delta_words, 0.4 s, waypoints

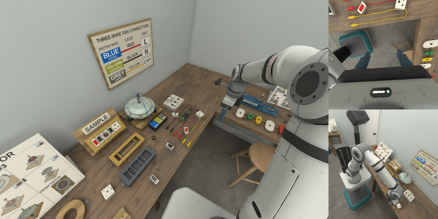R 314 492 455, 0 100 0, 65 0 76, 78. Base. Head 30 46. Camera 701, 0 72 69, 100 0 0

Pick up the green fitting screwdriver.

R left 61 down 53 away 74 ccw 42 close 13 B501500500
